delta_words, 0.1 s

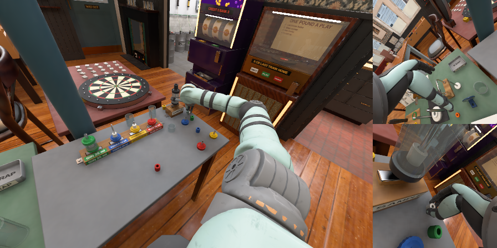R 68 493 658, 0 100 0, 35 0 94, 10, tips 13 29 104, 18 53 105, 4 51 105. L -482 231 28, 0 100 0, 79 0 -61, 81, tips 13 10 103, 18 -89 104, 3 -90 105. Base. Head -52 37. Camera 515, 7 67 74, 99 -11 0

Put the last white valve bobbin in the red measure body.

R up 22 close 10t501508498i500495499m500498499 L right 0 tipaway 0
